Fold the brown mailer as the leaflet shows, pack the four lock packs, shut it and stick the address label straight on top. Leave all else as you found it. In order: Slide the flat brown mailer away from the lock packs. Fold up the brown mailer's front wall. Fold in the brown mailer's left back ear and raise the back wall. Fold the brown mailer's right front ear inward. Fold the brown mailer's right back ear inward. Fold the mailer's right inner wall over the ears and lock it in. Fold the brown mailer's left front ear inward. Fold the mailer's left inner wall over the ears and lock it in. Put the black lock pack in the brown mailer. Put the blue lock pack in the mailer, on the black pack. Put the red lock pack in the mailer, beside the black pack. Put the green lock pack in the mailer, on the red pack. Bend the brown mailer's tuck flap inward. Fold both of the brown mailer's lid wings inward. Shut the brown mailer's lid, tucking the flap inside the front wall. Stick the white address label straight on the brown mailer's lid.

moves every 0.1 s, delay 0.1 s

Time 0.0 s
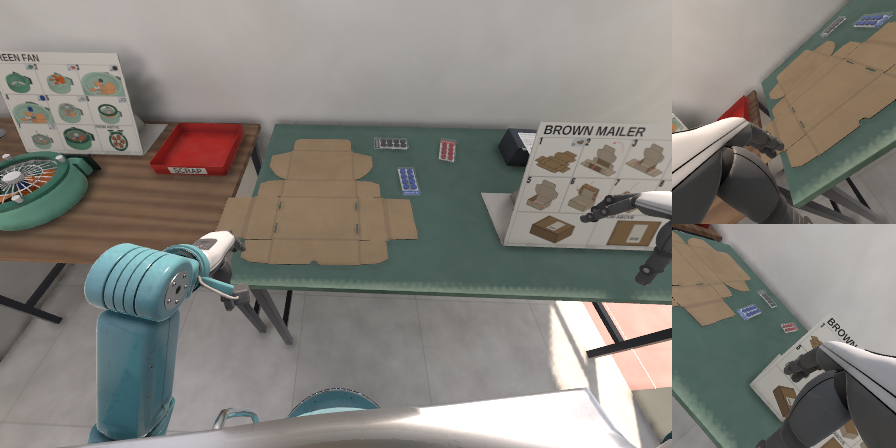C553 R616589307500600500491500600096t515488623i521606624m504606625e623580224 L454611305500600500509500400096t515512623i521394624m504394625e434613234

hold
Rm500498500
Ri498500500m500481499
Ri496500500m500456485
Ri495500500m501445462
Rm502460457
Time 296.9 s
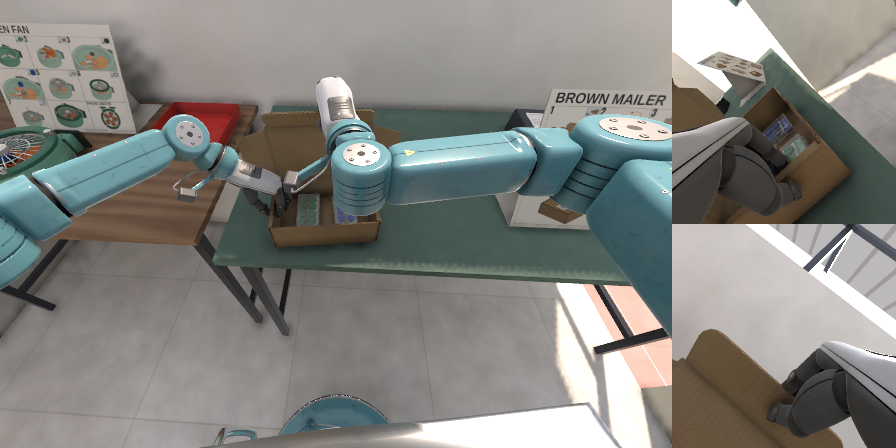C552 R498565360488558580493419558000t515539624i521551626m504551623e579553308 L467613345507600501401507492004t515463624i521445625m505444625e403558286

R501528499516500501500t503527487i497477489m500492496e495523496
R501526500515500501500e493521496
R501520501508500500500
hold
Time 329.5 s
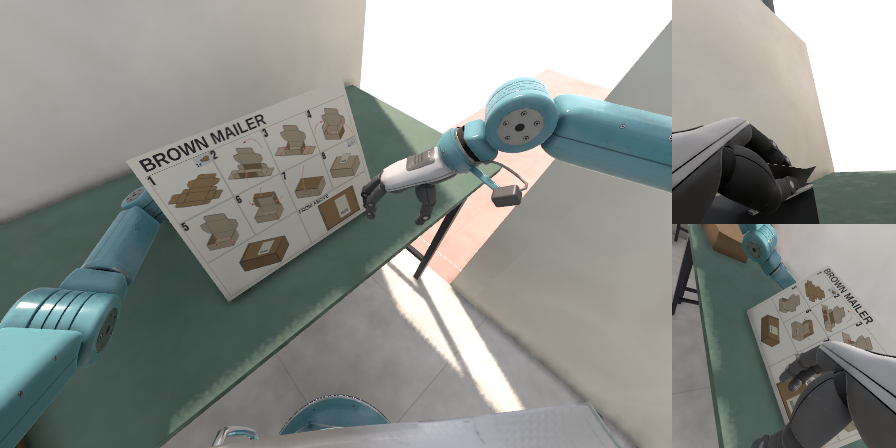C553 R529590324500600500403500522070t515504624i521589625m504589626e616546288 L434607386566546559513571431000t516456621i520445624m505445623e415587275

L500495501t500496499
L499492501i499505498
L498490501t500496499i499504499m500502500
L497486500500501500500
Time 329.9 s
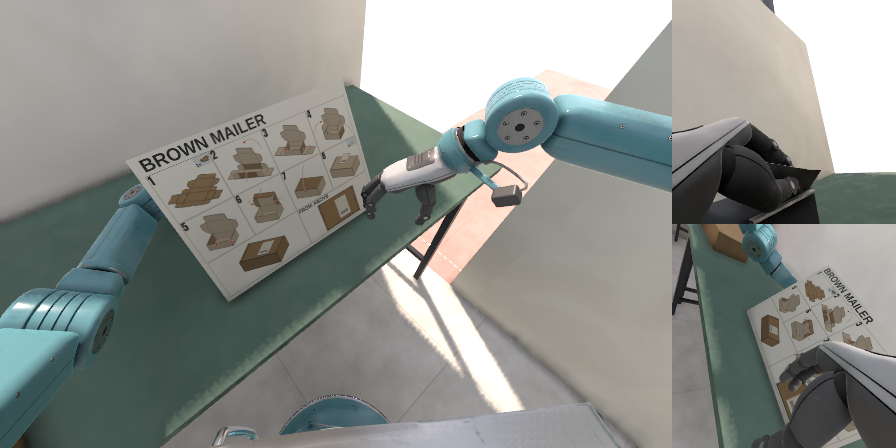C553 R529590324500600500403500522070t515504624i521589625m504589626e616546288 L433604387566546559513571431000t516457622i521445624m504445624e413587274

L495480500499502500500
L495475499499503501500t500497499
L495473499499503501500t500498500i500503499
L495473499499504501500t500499500i500502499
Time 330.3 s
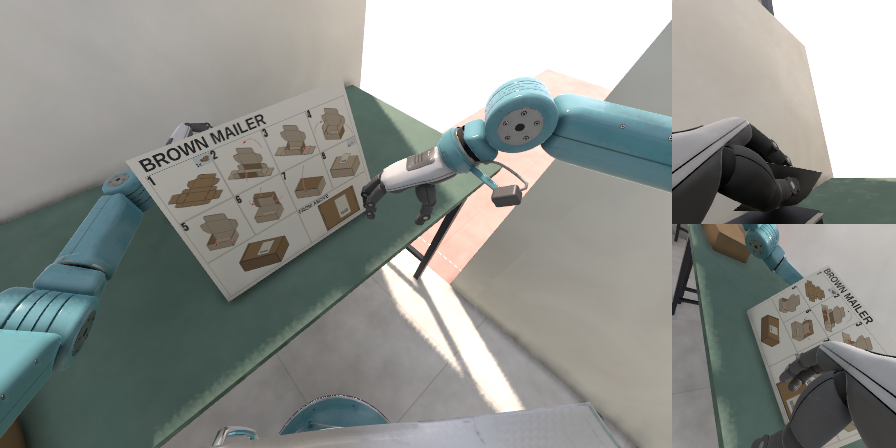C553 R529590324500600500403500522070t515504624i521589625m504589626e616546288 L432596386567547557510570430000t516457622i521445624m504445624e409585273

L495473499499504500500t500501501i500501500m500501500e482484501
L495473499499503500500t500502500e483483501
L495474499498503501500t500502500i500499500m500499500e486484501
L491477492499503501500t500502500i500499500e483489494
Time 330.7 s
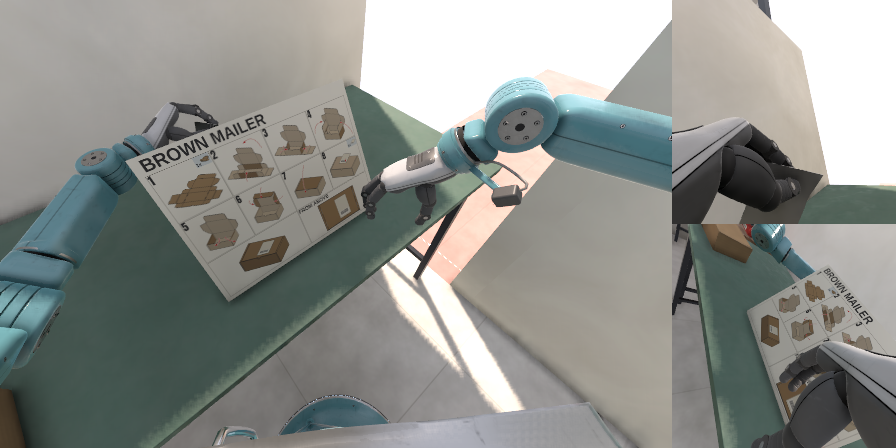C553 R529590324500600500403500522070t515504624i521589625m504589626e616546288 L430583386570549552505569428000t516459623i521445624m504445624e401577274

L481485479t500502501m500498501
L474492469t499504502i500498501
L472493465
L478494472t499503501
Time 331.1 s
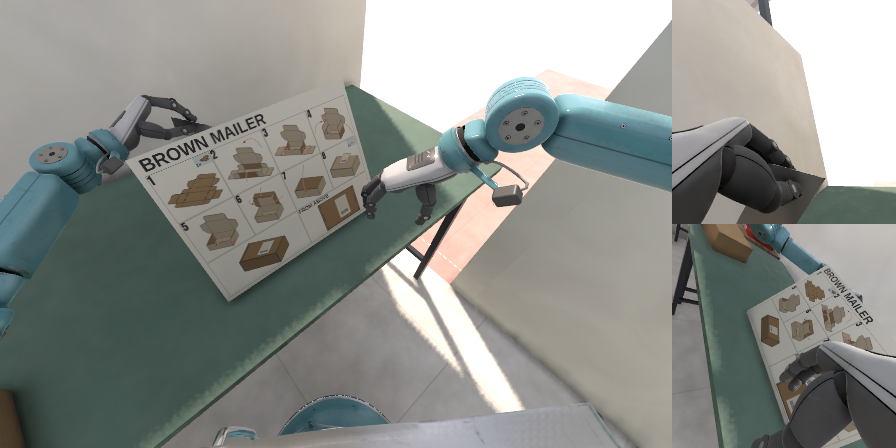C553 R529590324500600500403500522070t515504624i521589625m504589626e616546288 L422579376570550551504569427004t515463624i521444625m504443625e393577267

L489497486
Lt500501500
hold
L500500500
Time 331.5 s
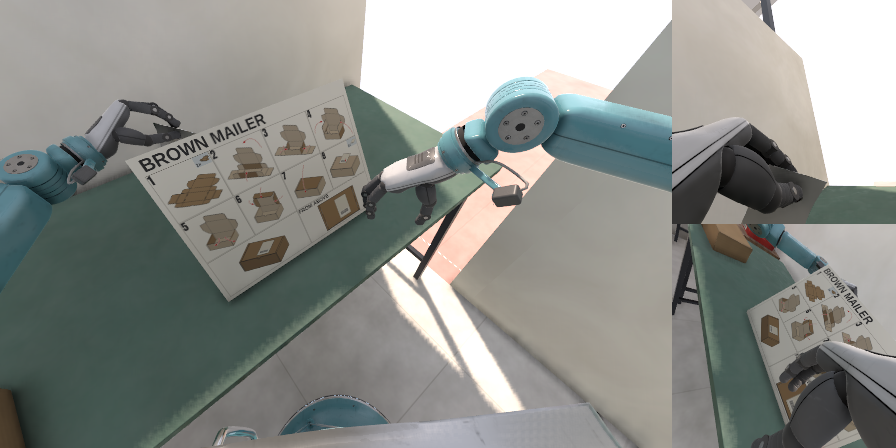C553 R529590324500600500403500522070t515504624i521589625m504589626e616546288 L417577371570550551504569427006t515465625i521443625m504443625e387577259

hold
Lt501499499
L501501502
L496499495
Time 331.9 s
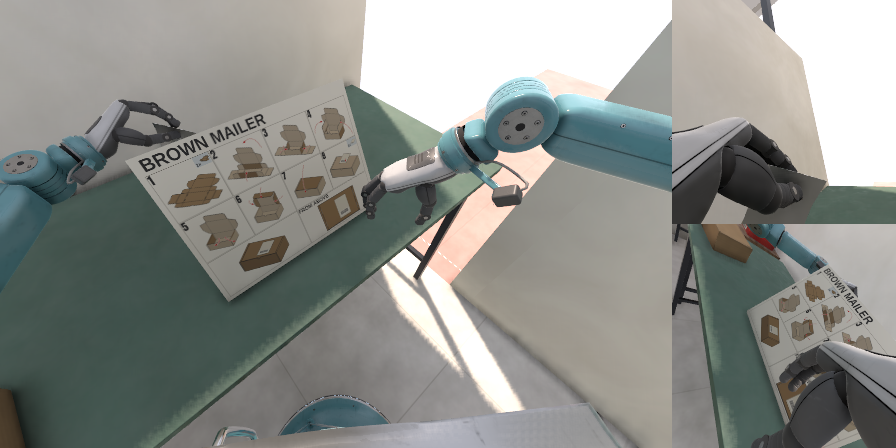C553 R529590324500600500403500522070t515504624i521589625m504589626e616546288 L417577371570550551504569428006t515464624i521443625m504443625e388577260

L485496480
L475494469
L472493465
L473493466t500499500
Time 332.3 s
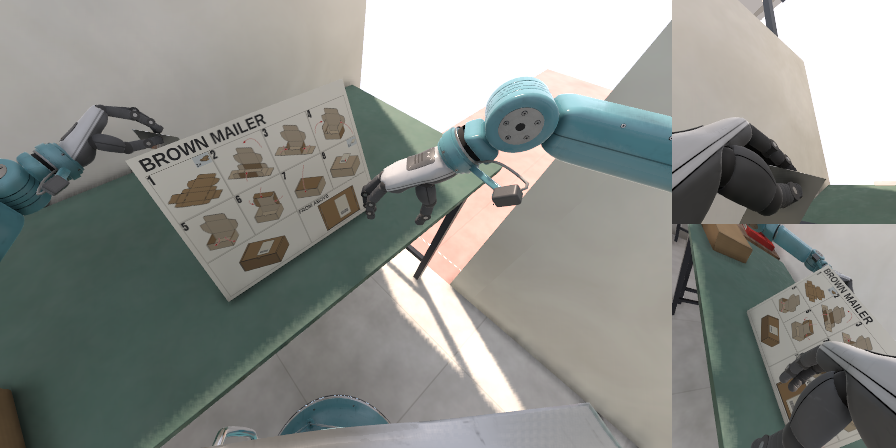C553 R529590324500600500403500522070t515504624i521589625m504589626e616546288 L410576362570550551504569428005t516464624i521443625m504443625e384576253

L473493466
L479494473t499499501e491497476
L490497487e497500488
Le500501498
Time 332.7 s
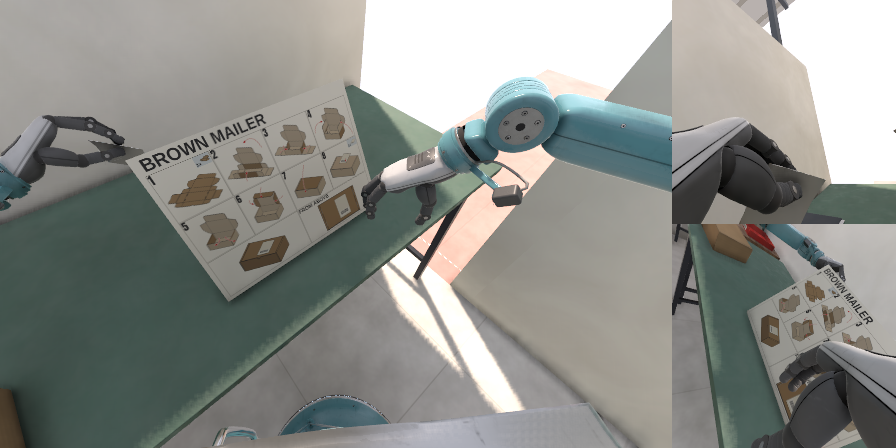C552 R529590324500600500403500522070t515504624i521589625m504589626e616545288 L401573350570550551504569428005t515463625i521443625m504443625e378574240

hold
L500500500
Lt500501500
hold
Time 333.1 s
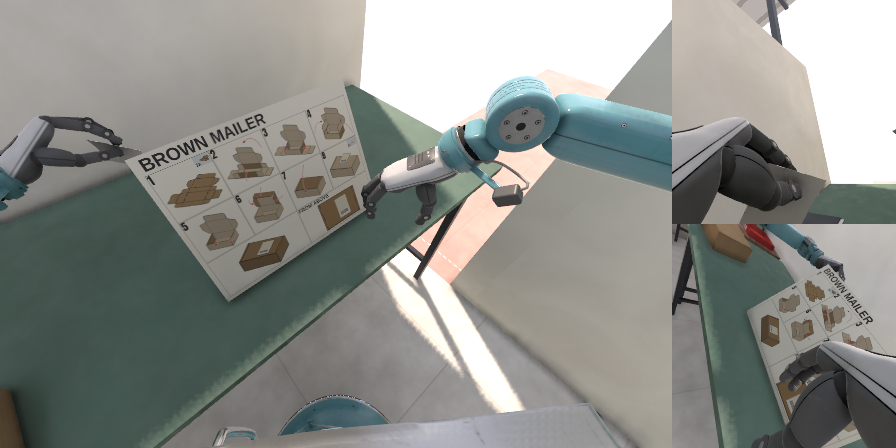C553 R529590324500600500403500522070t515504624i521589625m504589626e616545288 L401573350570550551504569428005t515463625i521443625m504443625e378574239

Lt500501499
hold
Lt501500499
hold
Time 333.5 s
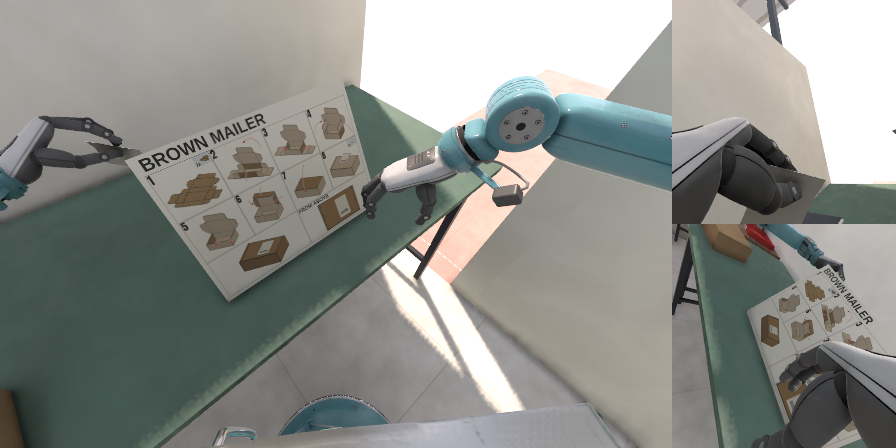C553 R529590324500600500403500522070t515504624i521589625m504589626e616545288 L401573350570550551504569427005t515463624i521443625m504443625e378574239

hold
hold
Lt500500501 B500500501
B498503506
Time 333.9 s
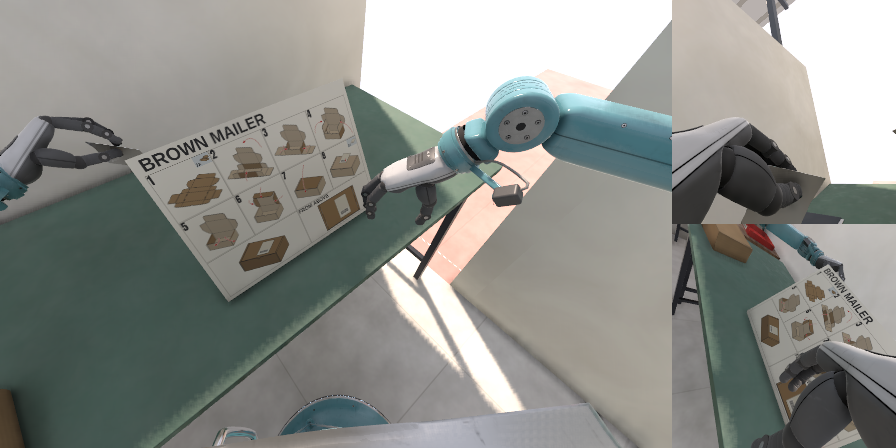C553 R529590323500600500403500522070t515504624i521589625m504589626e616545288 L401573350570550551504569427005t515463624i521443625m504443625e377574239

B495507516
B492512527
B489517538
B487521547
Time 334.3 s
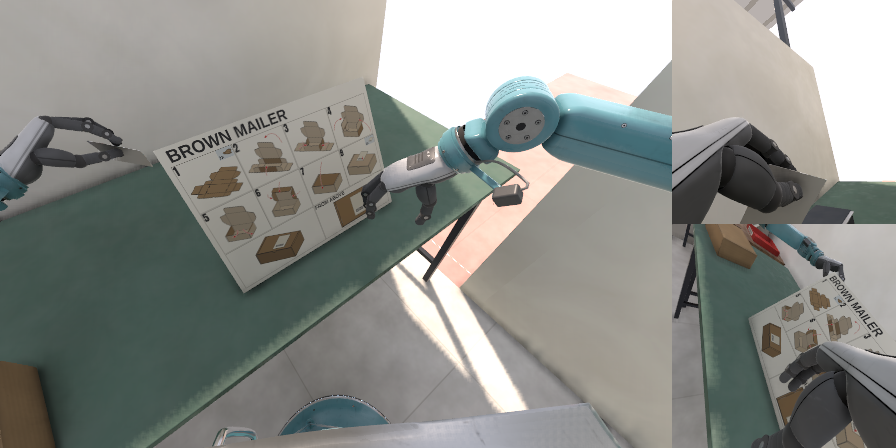C553 R529590323500600500403500522070t515504624i521589625m504589626e618545287 L400573350570550551504569427005t515463625i521443625m504443625e379574242

B484524555
B482527563
B480529569
B478531573
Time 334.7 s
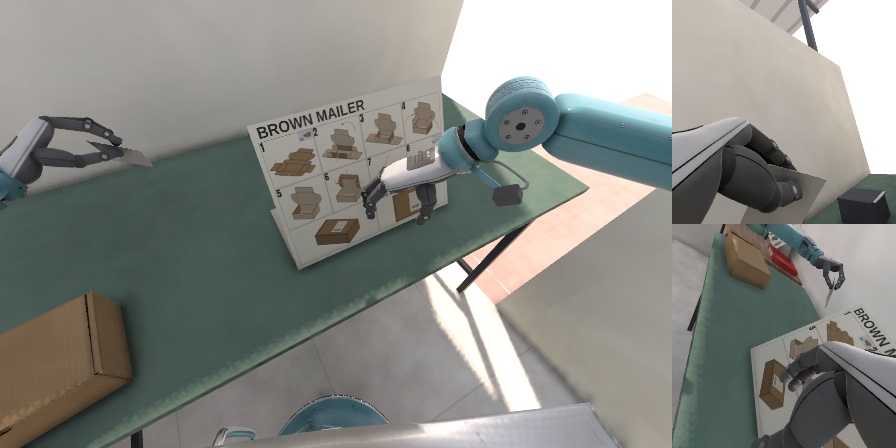C553 R529590323500600500403500522070t515504624i521589625m504589626e616545288 L400573350570550551504569427005t515463625i521443625m504443625e377574239

B477533575
B476533577
Lt499500499 B477533577
B477532576
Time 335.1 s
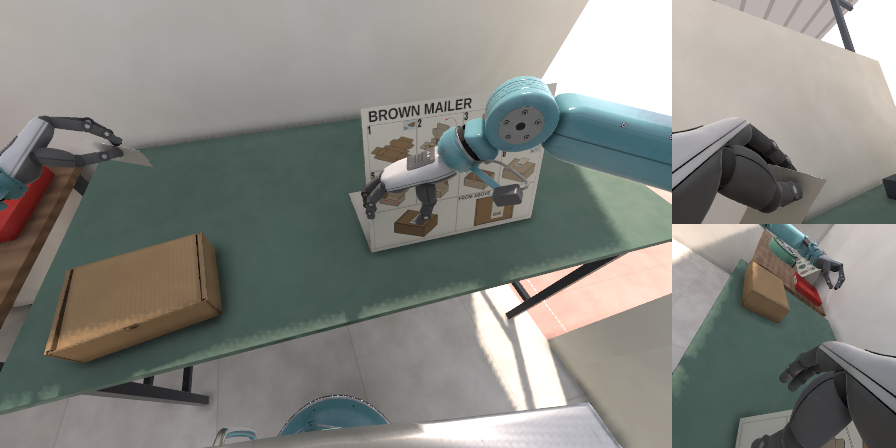C553 R529590323500600500403500522070t515504624i521589625m504589626e621545286 L401573350570550551504569427005t515463625i521443625m504443625e381574244

B478531572
B480529567
B482526561
B484523554
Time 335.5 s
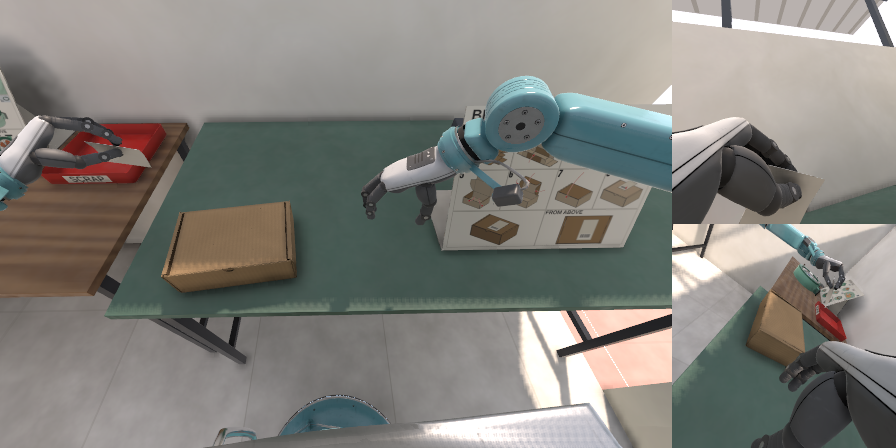C553 R529590323500600500403500522070t515504624i521589625m504589626e617545288 L401573350570550551504569428005t515463624i521443625m504443625e378574239

Lt501500501 B487519546
B490515536
B493511526
B496507515
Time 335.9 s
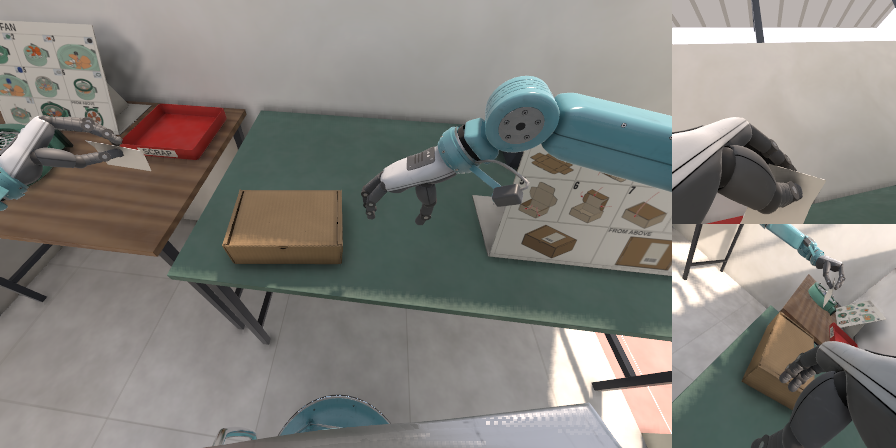C553 R529590324500600500403500522070t515504624i521589625m504589626e616545288 L401573350570550551504569428005t515464625i521443625m504443625e378574239

hold
hold
B500500500
hold
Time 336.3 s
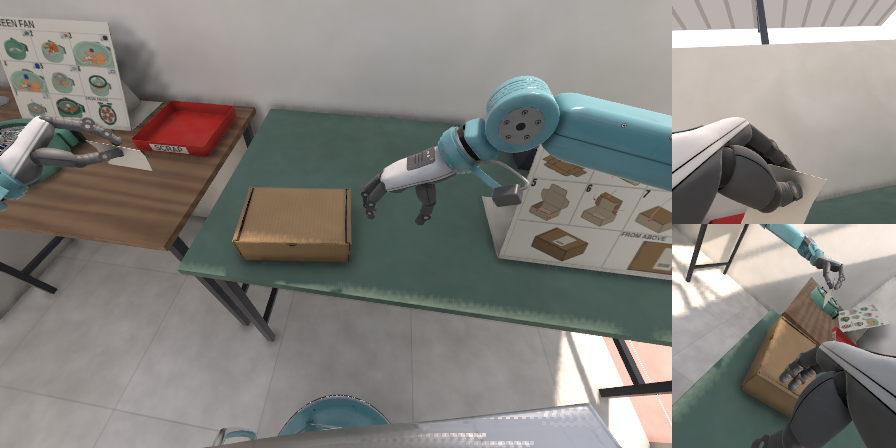C553 R529590323500600500403500522070t515504624i521589625m504589626e616545288 L400573350570550551504569427005t515463625i521443625m504443625e377574239

hold
hold
hold
Lt500500499
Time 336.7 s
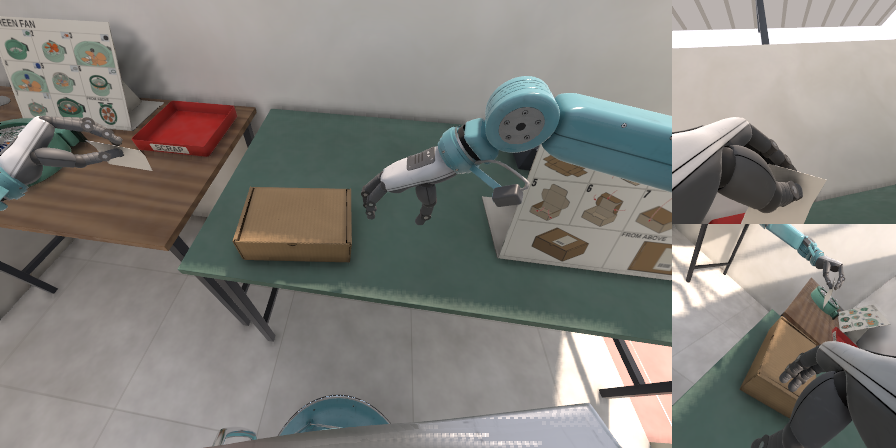C553 R529590323500600500403500522070t515504624i521589625m504589626e616545288 L401573350570550551504569427005t515463625i521443625m504443625e377574239

hold
hold
hold
R494501511501505501500t500502500i500498500m500499500 L522500499500503500500
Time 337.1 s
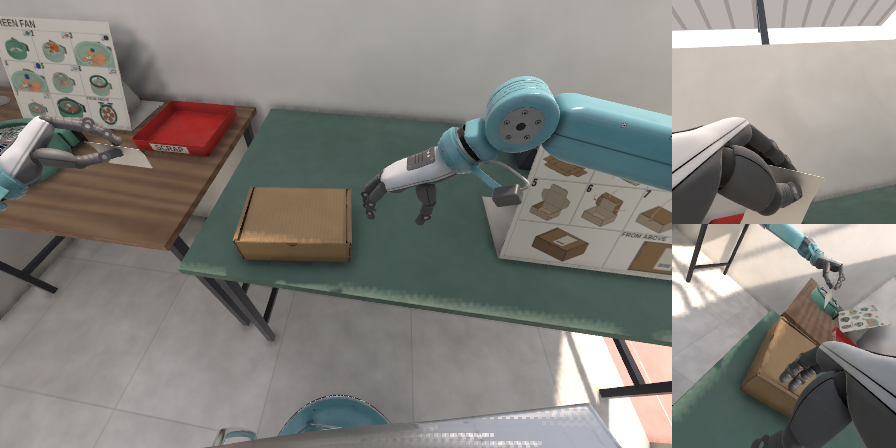C553 R529590323500600500403500522070t515504624i521589625m504589626e616545288 L401573350570550551504569427005t515463624i521443625m504443625e377574239

R489501522501509503500t500507500i500493500m500493500 L544500498500506500500
R487502527501511504500t500513500i500488500m500488500 L554501498501507499500t499500501
R487502526502511504500t500512500i500488500m500488500 L554500497501507499500e505505506
R486502526502512503500t500511500i500488500m500488500 L554500497501508499500e504503509
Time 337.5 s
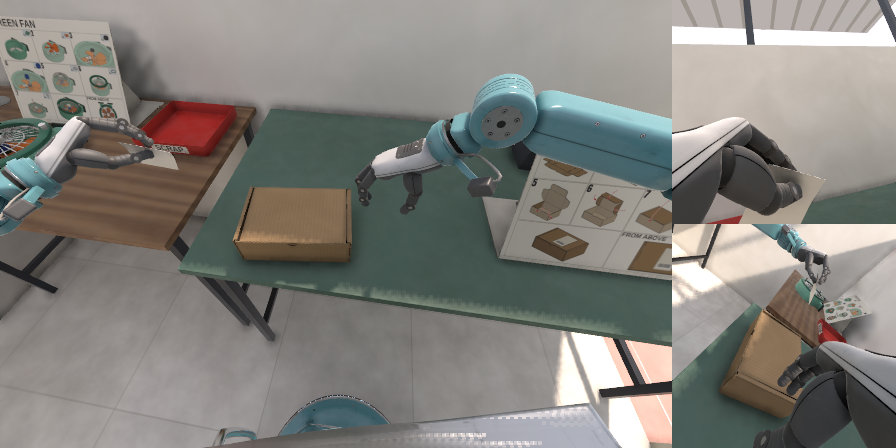C553 R524590332496600501406496534051t515513624i521580625m504580626e613547291 L418573349574549545498569428005t515464624i521443625m504443625e379576240

R486502526502512503500t500510500i500488500m500487500 L554500497500508499500e505504512
R486502526502511504500t500509500i500488500m500487500 L554501498500508499500e508506514
R486502526503511504500t500509500i500495500m500494500 L553500497501507500500
R487502526503511504500t500502500i500497500 L553500497501507500500
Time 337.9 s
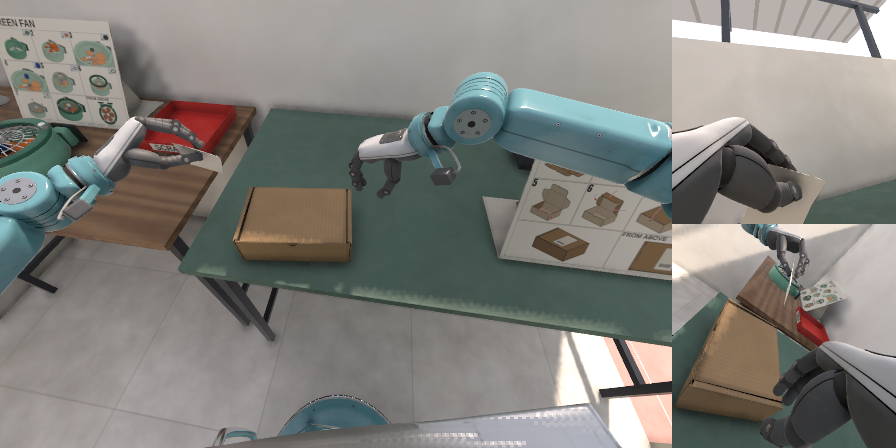C553 R518591343492600505413490549025t515525624i521565626m504564626e608548295 L441573347580548537491570429005t515463625i521443625m504443625e381578244

R487502524502511503500t501506499i499494499m500496499 L553501497500507500500t501500500
R492501516501507502500t500501500i500498500m500498500 L554501498500508499500
R497500506t500503499i500498499m500498499 L554502497501508499500e515504523
Rt501511497i500494498m500497498 L553507496501507499500t500500499
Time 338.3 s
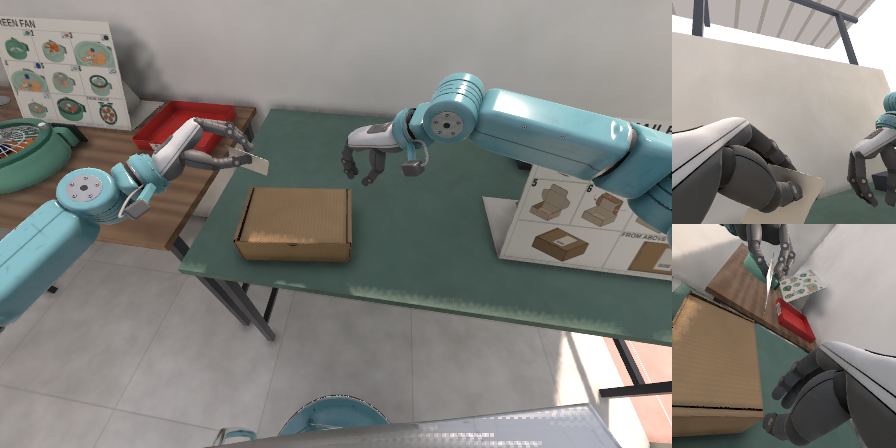C553 R514592352489599508421486559017t515530624i521562625m504562625e602550299 L467574346584547527483570431005t515463625i521443625m504443625e388580255

Rt499500500i500501500m501500500 L551513495501507500500
Rt500504499i500498500m500499500 L549520495500508500500
Rt501508498i500495499m500497500 L544523494500507500500
Rm500497499 L525524492500504500500
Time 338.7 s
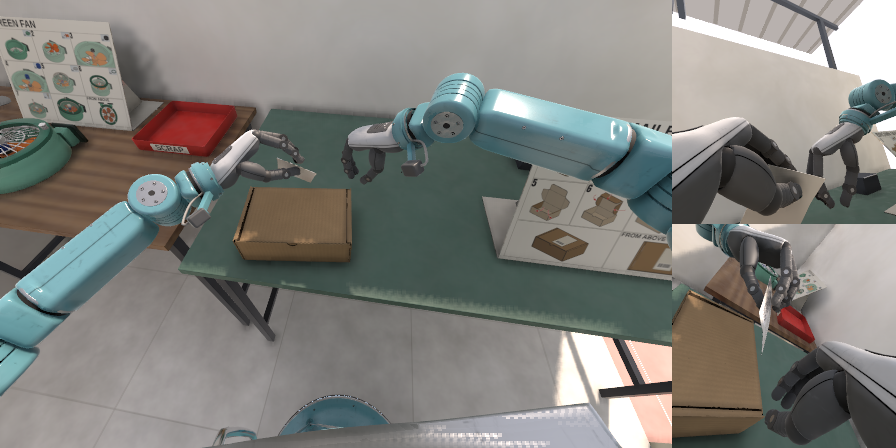C553 R514592352489599508421486559010t515535623i521559624m504560625e602550299 L485580344586547519477571433005t515463624i521443625m504443625e396585261

Rt499495502i500504501m500503501 L505521490
Ri500507502m500504501 L495519489t500500501
L495518488
L495519489e501511484
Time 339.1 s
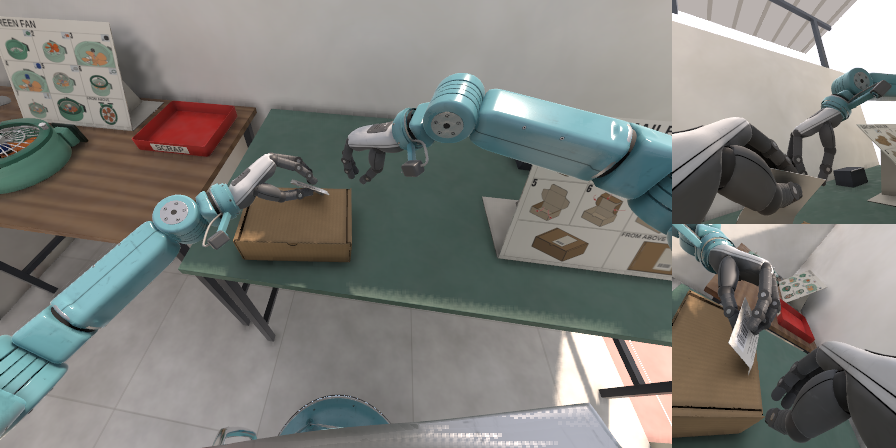C553 R514592352489599508421486559013t515533624i521561625m504562625e602550299 L488590339587547518475571434005t515464625i521443625m504443625e401593256

L494519490e502510484
L493519490e503510485
L493519491e504510485
L494521492e505510486
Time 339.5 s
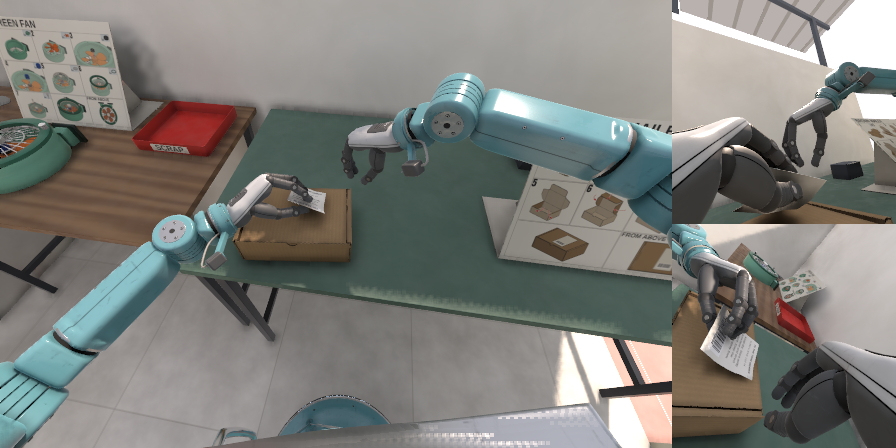C553 R514592352489599508421486559015t515532624i521562625m504562625e602550299 L485598334587547518475571434005t515463625i521443625m504443625e402597250

L495519493e506508488
L497512496t500500499e504505493
Le502502498
hold
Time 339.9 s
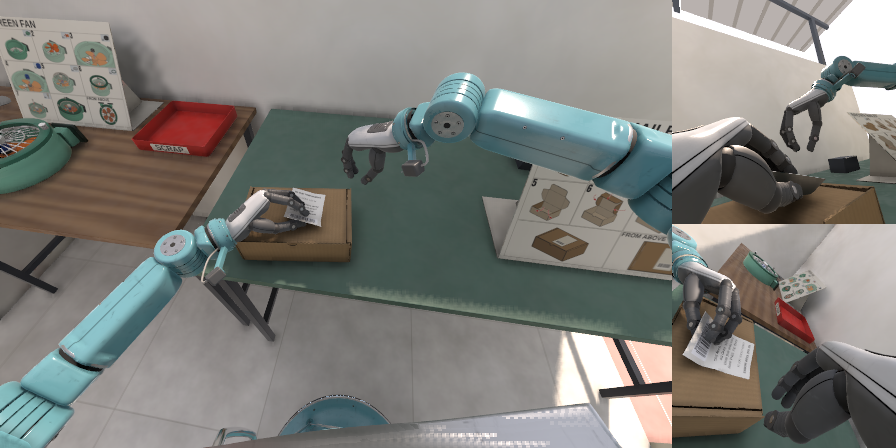C553 R514591352489599508421486559015t515532624i521562625m504562625e602550299 L484603333587547518475571434005t515463624i521443625m504443625e404599246

hold
Lt499500500
hold
hold
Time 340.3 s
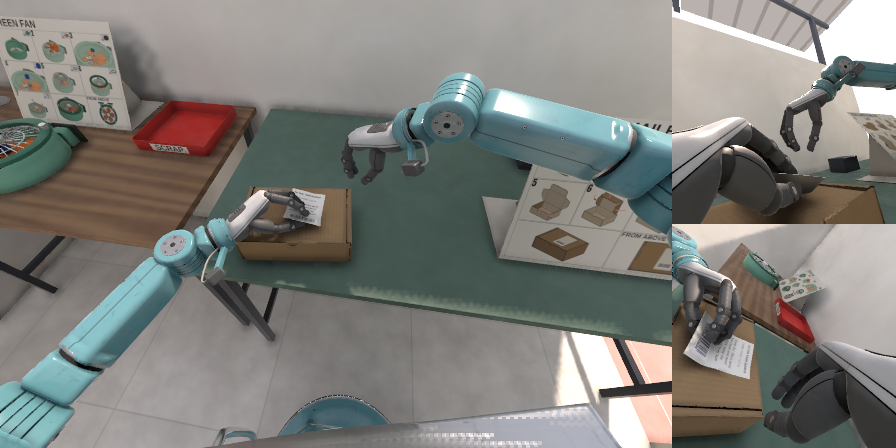C553 R514591352489599508421486559015t515532624i521562625m504562625e602550299 L484603333587547518475571434005t515463624i521443625m504443625e404599246

Lt500500501
hold
hold
hold
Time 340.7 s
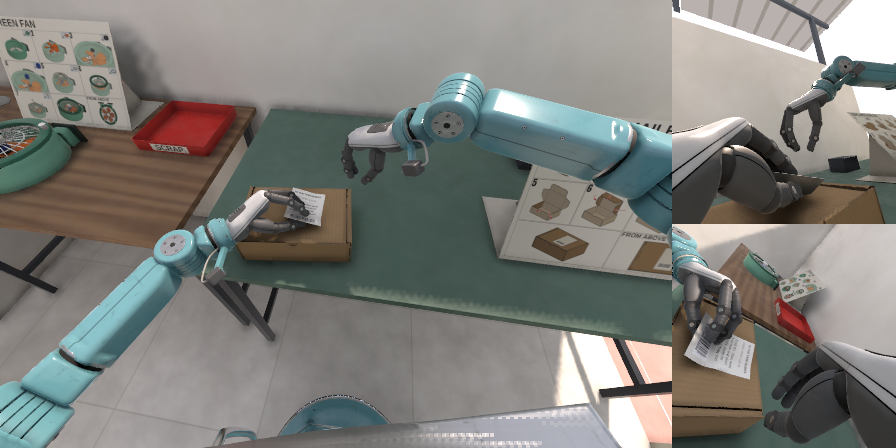C553 R514591352489599508421486559015t515532624i521562625m504562625e602550299 L484603333587547518475571434005t515463625i521443625m504443625e404599246

L501497500500499499500
L502495499500498499500
L502496497500497500500t501500500
L502500497
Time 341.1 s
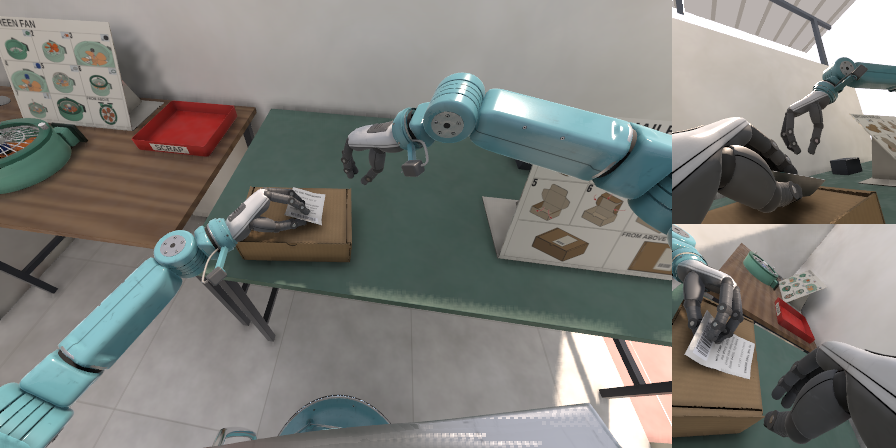C553 R514591352489599508421486559015t515532624i521562625m504562625e602550299 L485602332587546519477571434005t515463625i521443625m504443625e404599246

L502503497500498500500
L502505498500497500500
Lt500500499
L501501499
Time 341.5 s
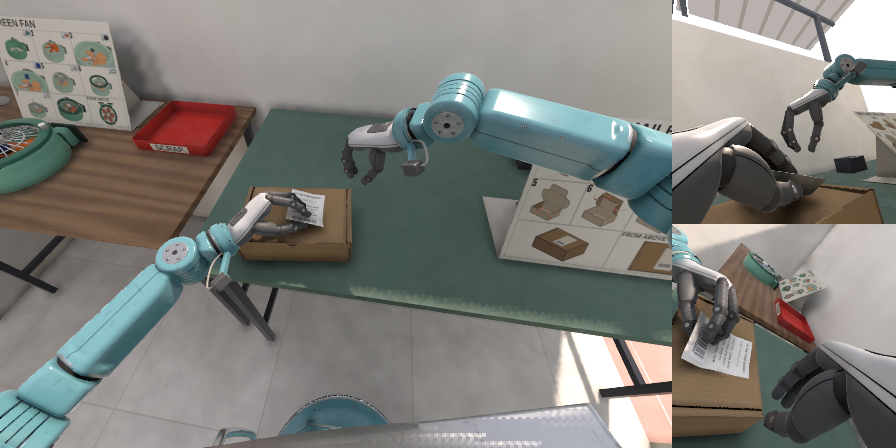C553 R514592352489599508421486559015t515532624i521562625m504562625e602550299 L485603331586546523479571433005t515463625i521443625m504443625e404600244

hold
hold
hold
R484502500499500498500
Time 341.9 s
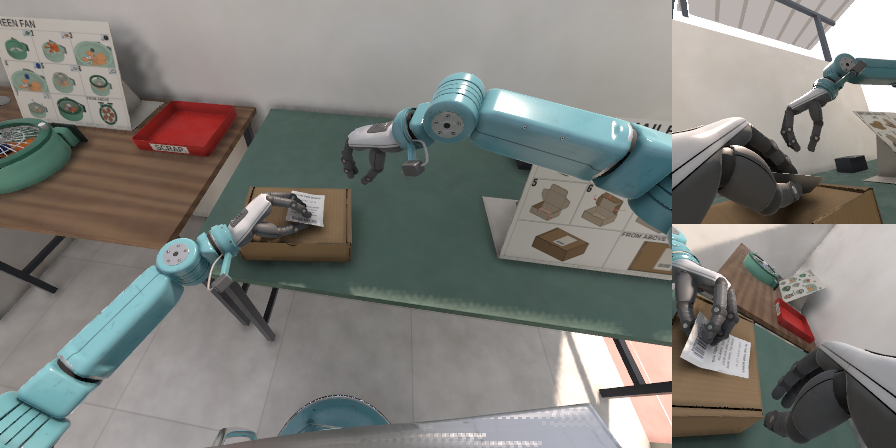C553 R514591352489599508421486559015t515532624i521562625m504562625e602550299 L485603331586546523479571433005t515463624i521443625m504443625e404600244

R468505500497500496500
R459506500496500495500e461496520 Lt500500501
R460506501496500495500
R462508500497500494500
